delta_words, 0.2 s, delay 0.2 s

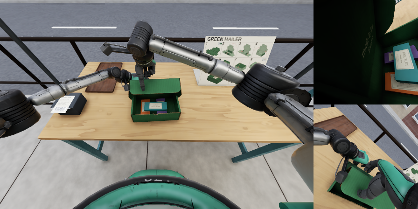R -59 338 374, 1 99 -16, -3 16 99, 64, tips 15 7 124, 23 86 125, 7 86 125, -10 40 66, -21 39 59. L -71 486 480, 18 98 12, -83 21 -52, 24, tips 14 -28 124, 24 -67 125, 6 -67 125, -10 -40 66, -21 -39 59. Base. Head 0 49. Camera 553, 0 80 60, 100 0 0

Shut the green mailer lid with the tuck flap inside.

R right 1 down 36 near 23 tipaway 6 close 1t500500500i500500500m500500500r500500500l501500500 L right 0 tipaway 0 open 1t501500500i500500500r500500499l500500500 B500500500
